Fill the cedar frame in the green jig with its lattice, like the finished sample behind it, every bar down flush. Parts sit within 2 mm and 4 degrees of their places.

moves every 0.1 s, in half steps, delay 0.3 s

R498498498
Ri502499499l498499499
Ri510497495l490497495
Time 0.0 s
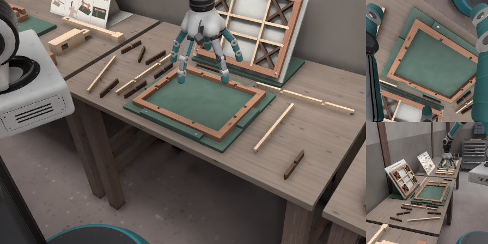C539 R503626464500600500452500587158t500410647i585472647m553573647r447573647l415472647e433495437

Ri519494489l481494489
Ri518494489l482494489
Ri516495489l484495489
Ri511496491l489496491
Ri507498494l493498494
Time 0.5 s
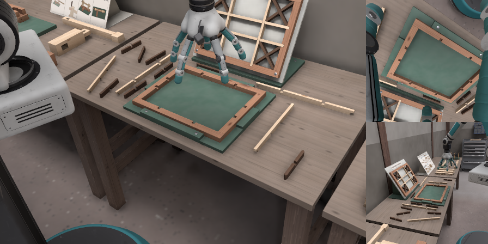C539 R503626464500600500452500587158t500410647i598468640m553573647r447573647l402468640e432495437

hold
hold
B504500500
B513502500
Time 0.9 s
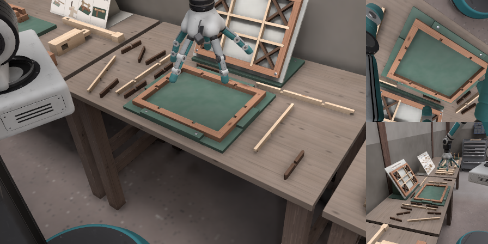C539 R503626464500600500452500587158t500410647i612464630m553573647r447573647l388464630e432495437

B525504500
R504502502 B535505500
B540505500
B540505500
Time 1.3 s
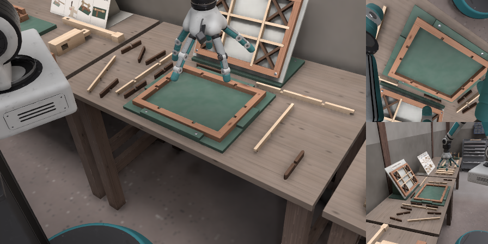C539 R505626466500600500452500588158t500410647i612464629m553573647r447573647l388464629e434495438

B535505500
B525503500
B513502500
hold
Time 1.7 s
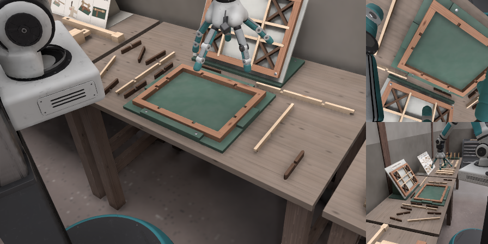C539 R520627476500600500452500587158t500410647i612464629m553573647r447573647l388464629e447495448

hold
hold
hold
hold
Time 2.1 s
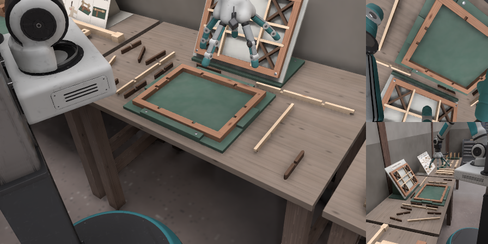C539 R523626479500600500452500587158t500410647i612464629m553573647r447573647l388464629e452495452

hold
hold
R510502503500506500500t500501500
R527510508500516500500t500504500m498497500r502497500
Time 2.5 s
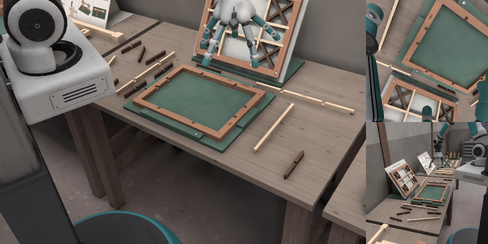C539 R523627479500600500452500587158t500410647i612464629m553573647r447573647l388464629e453495452

R549520519500528500500t500508500m496494500r504494500
R572526528500540500500t500510500m494492500r506492500
R590534535500550500500t500510500m494492500r506492500
R600538538502556498500t500508500m494492500r506492500
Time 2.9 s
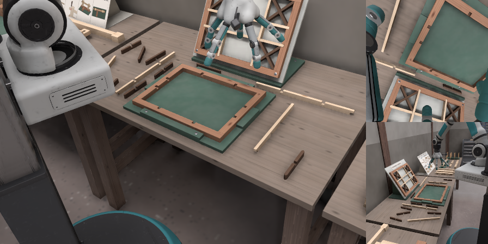C539 R527628481500600500459500591158t500413647i612464629m551571647r449571647l388464629e455497453

R603538540502560498500t500506500m494491500r506491500
R603538540500560498500t500505500m494491500r506491500
R603540542500560498500t500505500m494491500r506491500
R603540542502558498500t500506500m493491500r506491500
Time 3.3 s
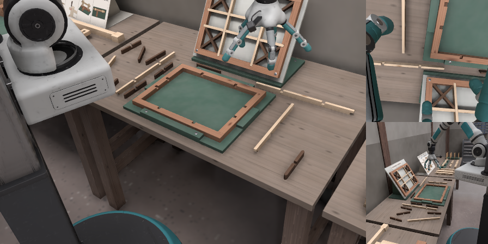C539 R547636489499600500495500600133t500426647i612464629m544560647r456560647l388464629e470508459

R594534537502554498500t500507500m493491500r507491500
R582530531500546498500t500508500m493491500r507491500
R557520523500534498500t500508500m493491500r507491500
R535512514502520498500t500508500m493491500r507491500
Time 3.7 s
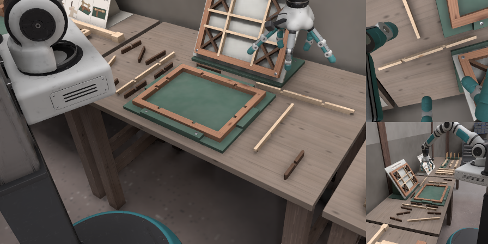C539 R571645499499600500543501590107t500434647i612464629m535548647r465548647l388464629e489533466

R516502505502510496500t500508500m493491500r507491500
Rt500509500m493491500r507491500
Rt500510500m493490500r507490500
Rt500510500m493490500r507490500
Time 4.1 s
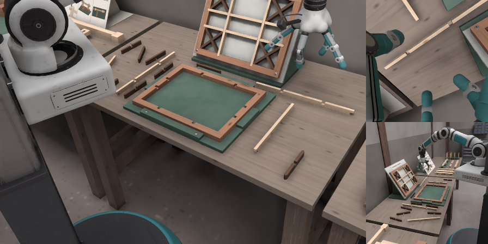C539 R580649502499600500558501582086t500443647i612464629m528538647r472539647l388464629e493544468

Rt500511499m493490499r507490499
Rt500511499m493490499r507491499
Rt500511500m493491500r507491500
R498496498t500511500m497496500r503496500
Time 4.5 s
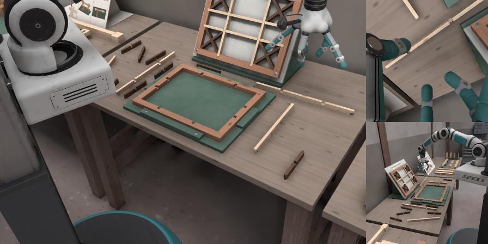C539 R581649502500600500558500581055t500457647i612464629m518526647r481526647l388464629e493544468

Rt500511500m497496500r503496500
Rt500511500r502497500
Rt500504500r501498500
Rt500507496i498501502m495493496r505493496l502501502
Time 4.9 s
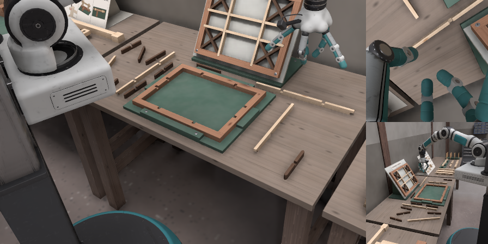C539 R581649502500600500558500581035t500469647i612464629m513518647r487519647l388464629e493544468

Rt500502500i501500500m500499500r500499500l499500500
R498502498m500499500r500499500
R498512498t500505498i498500502m497496498r503496498l502500502e502520500
R498526498t500500501i500499500m501502501r499502501l500499500e502536500
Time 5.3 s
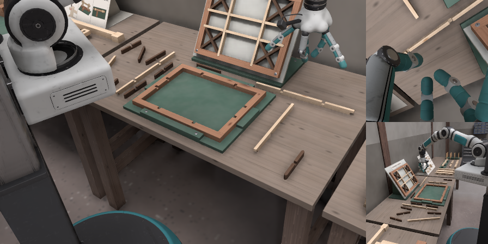C539 R581649502500600500558500581021t500479645i612464630m510514645r490514645l388464630e493544468

R498540498t500501500m501501500r500501500e502550500
R500548498t500505498i499501501m498497498r502497498l501501501e504554500
R500558498t500501501i500500499m501502501r499502501l500500499e506560502
R498552498i501500499l499500499e504554502
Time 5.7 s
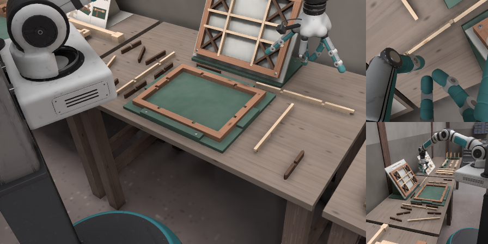C539 R580653502500600500558500581019t500480646i612463630m509513645r490513646l388463630e493547468

R498544498t500497502e502550500
R498542498e502550500
R498544498m501501500e502552500
R498544498e502550500
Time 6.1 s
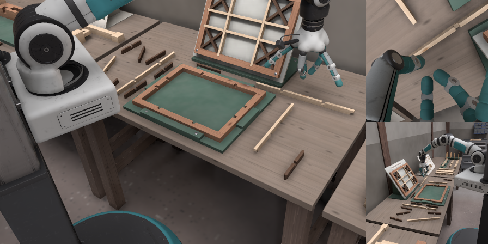C539 R581665502500600500558500581021t500481647i612463629m510515646r489515646l388463629e494558468

R498538498e502548500
R498528498e500542500
R500512498
hold
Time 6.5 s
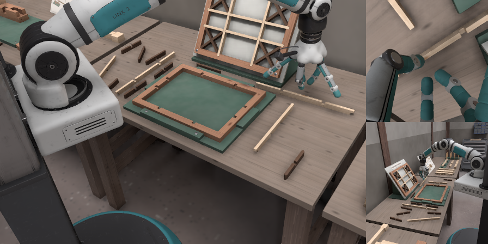C539 R580675502500600500558500581023t500481647i613463629m511516646r489516647l387463629e494570468

hold
hold
hold
R498516502
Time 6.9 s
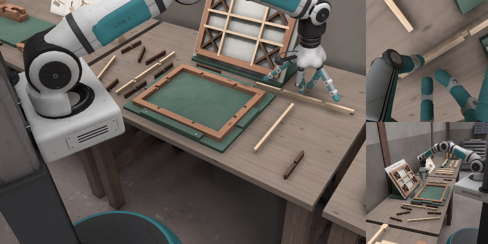C539 R581677502500600500558500581023t500481647i613463629m511516646r489516647l387463629e493573468

R498532502500500502500
R498538502
R498532502
R498524500
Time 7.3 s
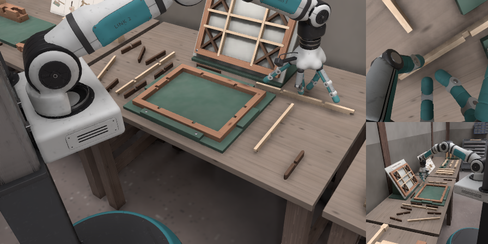C539 R580679503500600500558500581023t500481647i613463629m511516646r489516647l387463629e494573468

R498514498
R498506498
hold
hold
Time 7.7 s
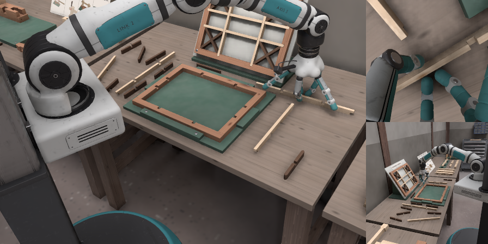C539 R581686503499600500558501581023t500481647i613463629m511516646r489516647l387463629e495579469

hold
Rt500504500m498497500r502497500
Rt500505500m498496500r503496500
Rt500505500m497496500r503495500
Rt500505500m497496500r503495500
Rt500505500m497496500r503495500
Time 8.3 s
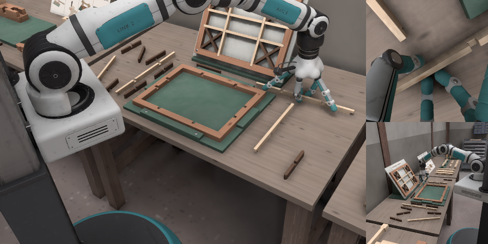C539 R580687503499600500558500581022t500481647i613463629m511516646r489515647l387463629e495579469

Rt500505500m497496500r504495500
Rt500500499m497495500r501499499
Rt500506496i499500501m497496497r503495496l501500501
Rt500514491i495502504m493491492r508489491l505502504
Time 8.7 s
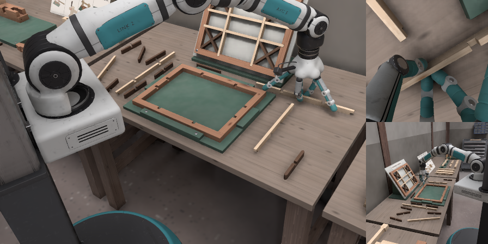C539 R580687503499600500558500581010t500488647i613463629m508511647r492510648l387463629e495579469

Rt500521486i494502505m490487488r511484488l506502505
R500492498t500522486i494502505m489485488r512484488l506502505
R500480498i494502505l506502505
R496464498t500520487i494502505m490485489l506502505
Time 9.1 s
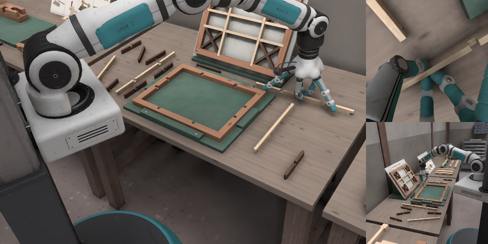C539 R580687503499600500558501581007t500489647i612464630m507509647r493509647l388464630e495579469

R492450498i494502504r511483487l506502504
R472446504i494502504m490485488l506502504
R440452508i494502504l506502504
R413464511i493502504l507502504
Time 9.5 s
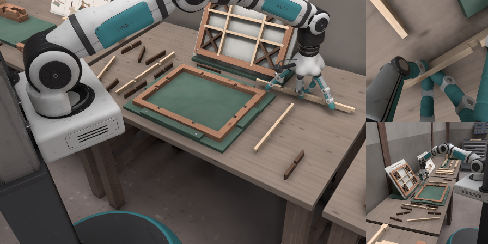C539 R580682503499600500558500581005t500490646i603466637m506509646r494509647l397466637e494574469

R399478514500502502500i493502504l507502504
R393490514
R393496514502502502500i495502502r510483487l505502502
R391498514502502502500
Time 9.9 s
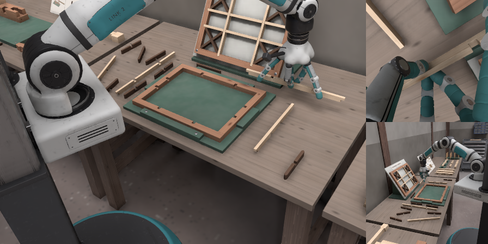C539 R566673505500600500559500581005t500490646i595469642m506509646r494509647l405469642e484557469

R391498512
R391498512500502504500
R393498514
R393498514502502502500
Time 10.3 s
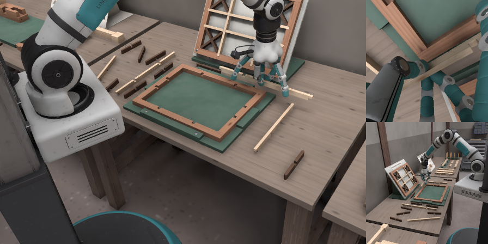C539 R546673508499600501560500580005t500490646i590471645m506509646r494509646l410471645e476547470

R393500514502502502500
R399502512
R410504509
R432508508
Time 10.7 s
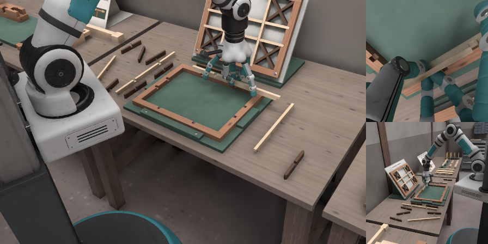C539 R523673512498600501561500579005t500490646i589471645m506509646r494509646l411471645e465537471

R456512505
R478510501
R492504498
hold
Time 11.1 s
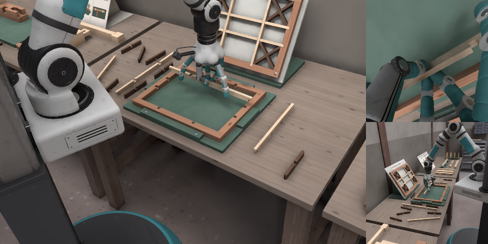C539 R504674514498600502561500579005t500490646i589471645m506509646r494509646l411471645e456532472

hold
R498506496498502500500
R498516496r509483488
R500520498498500502500
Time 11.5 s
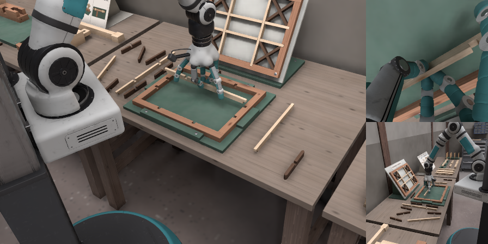C539 R501676515497600502561500579005t500490646i589471645m506509646r494509646l411471645e456532473

R500518498
R500512498
R500506498502500500500
R498504496
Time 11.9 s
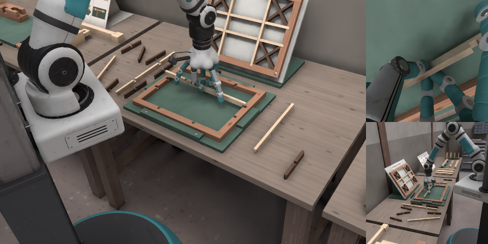C539 R501680515496600500562502579005t500490646i589471645m506509646r494509646l411471645e458535475

R496504494
R496502494
R498502494
R500502494
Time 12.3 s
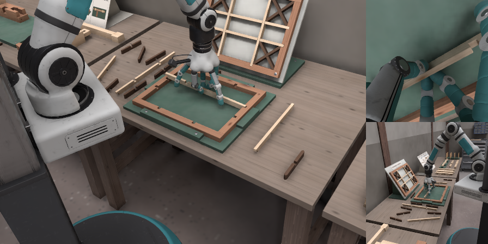C539 R501681515496600501562502579005t500490646i589471645m506509646r494509646l411471645e459535475

R502504496498500498500
R502506498496500496500
R500506500496500494500
R500502500
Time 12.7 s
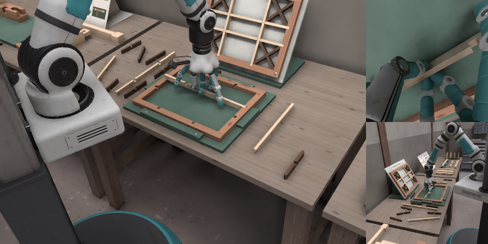C539 R501682514497600501562502579005t500490646i589471645m506509646r494509646l411471645e459535475

R500502500500502498500
R502502500
R500502500
R498502498
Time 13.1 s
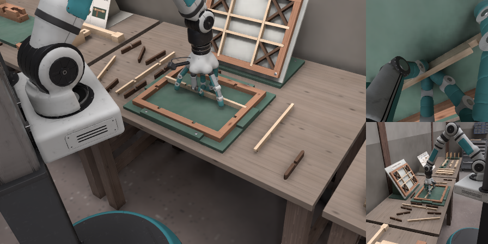C539 R501683514499600498562502579005t500490646i589471645m506509646r494509646l411471645e459536476

R496502496500500498500
hold
R498500496
Rt500520486m491485489r508482488
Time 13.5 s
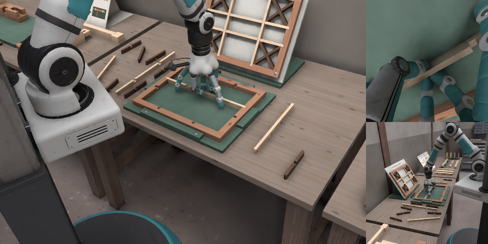C539 R501684514500600498562502578005t500490646i589471645m506509646r494509646l411471645e459537477

hold
Rt500516490m493488492r506486491
Rt500505497m498496497r502495497
Rt500499500m500501500r500501500
hold
Rt500499500m500500499r499500500
Rm500500499r499500499
Rt500497499i502499499m502502499r498502499l498499499
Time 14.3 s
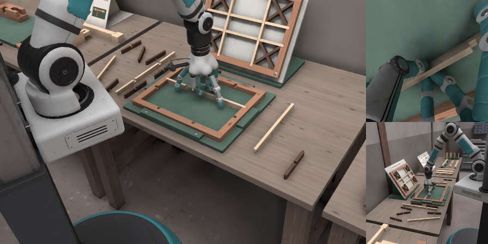C539 R501684514500600498562501578009t500488647i589471645m507510646r493510647l411471645e459536477

Rt500496500m502503500r497503500
Rt500497500m502503500r497503500
Ri502500499m501501500l498500499
Rm500499500r499501500
Ri509497495l491497495
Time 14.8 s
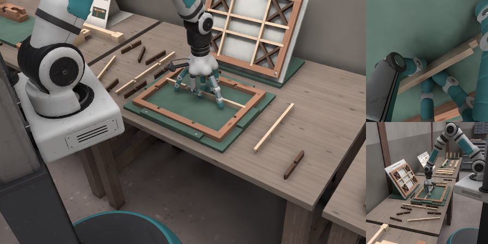C539 R501684514500600498562501578015t500485646i590471644m509513646r491513646l410471644e459537477

Ri512496493m500500501r500499500l488496493
Rt500499500i515495490l485495490
Ri513496491l487496491
R500496498t500498500i509497493m502502500r499501500l491497493
R500488498t500497500i505498496m502503500r499502500l495498496
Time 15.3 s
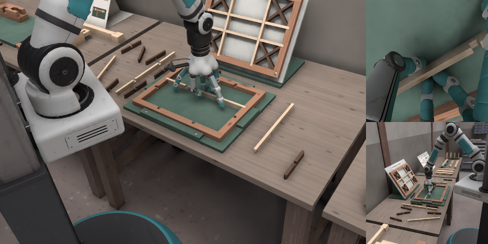C539 R501684514500600498562501578017t500484646i598468640m509513646r490514646l402468640e459537477

R498474498m502502500
R494460502500504500500i502499497l498499498
R486452509500512500500i502499498
R462458528500526500500
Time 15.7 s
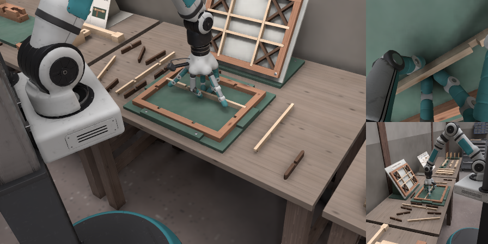C539 R501683514500600498562501578020t500482646i611464631m511515646r489514646l389464631e459536477

R437468546500540500500
R425482554500552500500i501500499
R425490554502562502500
R431496550502566502500
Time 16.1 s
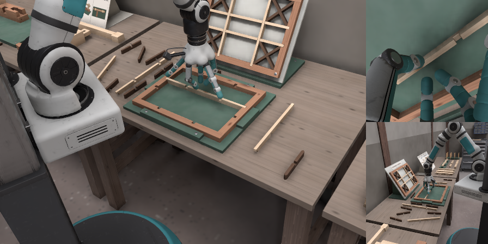C539 R497675517500600498570501572023t500481646i612463630m512516646r489515646l387463629e453531474

R439498546502568500500
R440500544502568500500
R440498542502568500500
R440498542502566500500
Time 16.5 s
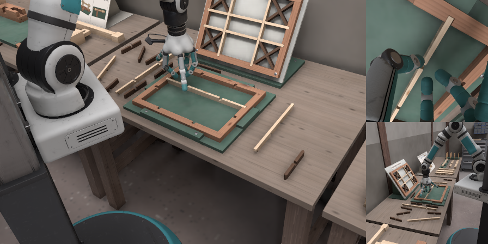C539 R480672530500600498595501530023t500481646i613463629m512516646r489515646l387463629e443530479

R437498546502566500500
R427500552502566500500
R421504559502562500500
R425510554502550500500
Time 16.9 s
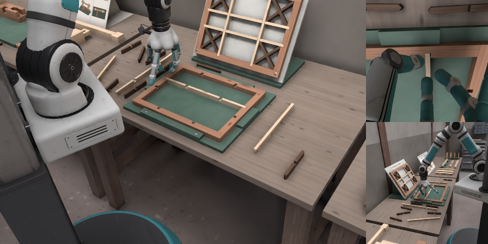C539 R469672539500600499599500487023t500481646i613463629m512516646r489515646l387463629e439530482

R437514546502538500500
R460518528502522502500
R479518513
R492510502500502500500
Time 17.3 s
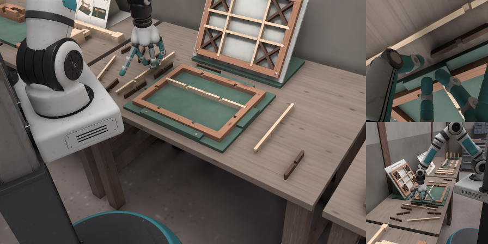C539 R453674551500600500584499446023t500480646i613463629m512516646r489515646l387463629e433533489

hold
R500498498
hold
R500500498
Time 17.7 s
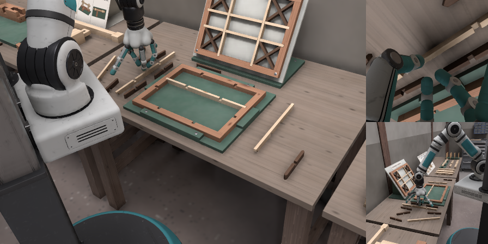C539 R448677555500600500578500437023t500480646i613463629m512516646r489515646l387463629e431535493

R500514498
R500528498
R500534498
R500530498502498502500
R500522498
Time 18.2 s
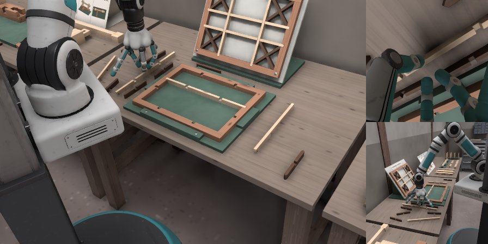C539 R448680555500600500578500437023t500480646i613463629m512516646r489515646l387463629e431536494

R500514498
hold
R498500498
hold
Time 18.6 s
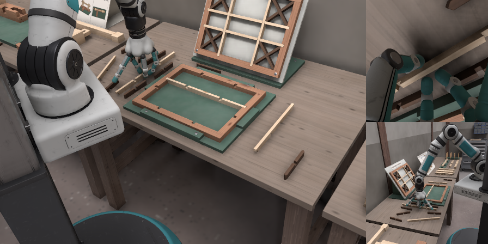C539 R448686555499600500579501438023t500480646i613463629m512516646r489515646l387463629e432540498

hold
Rt500501500m499499500r501499500
Rt500504500m497496500r503496500
Rt500504500
Rt500504500m497496500r503496500
Rt500504500m497496500r503496500
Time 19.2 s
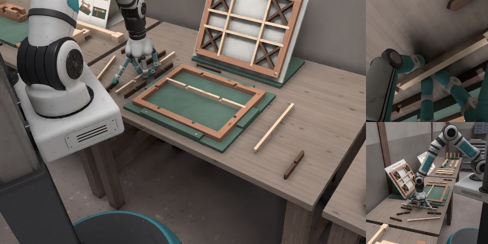C539 R447686555499600500579501438022t500481646i613463629m512515647r489515646l387463629e432540498

Rt500504500m497496500r503496500
Rt500504500m497496500r503495500
Rt500501500m498498499r501498499
Rt500508495i498501502m495493495r505493495l501501501
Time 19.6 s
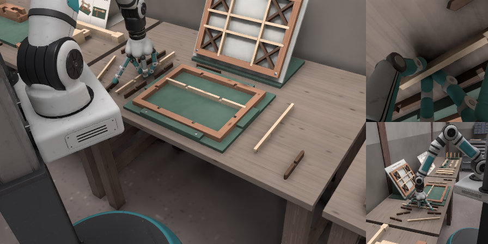C539 R447686555499600500579501438012t500486646i613463629m508511647r492511647l387463629e432540498

Rt500515490i495502505m491488490r509488490l504501504
R500496498t500521486i494502505m488484487r512484487l507502506
R500486498t500519487i494502505m489485488
R500472496t500519487i494502505l506502505
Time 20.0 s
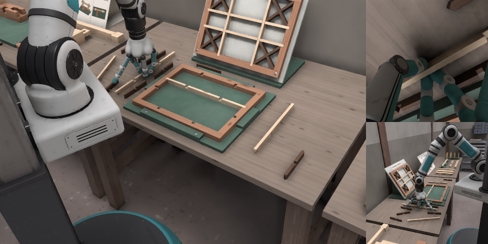C539 R447686555499600500579501438008t500487647i612464630m507509647r493509647l388463630e432540498

R504456494500496500500i494502505l506502505
R509446487500490500500i494502505l506502505
R530448464500476500500
R551458439498462500500
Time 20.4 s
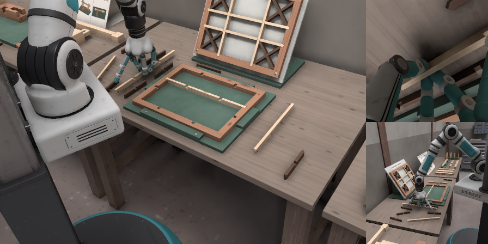C539 R447684555499600501579501438005t500489646i606466636m506508646r494508646l394466636e432539496

R564474424498448500500
R565486420500438500500
R562494424500432500500
R558498430498430498500
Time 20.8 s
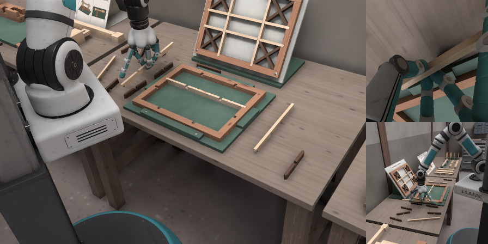C539 R454674548499600500588501452005t500489646i600468640m506508646r494508646l400467640e433532487

R554500435498430498500
R552498437498430498500
R554498435498432498500
R558498430498432498500
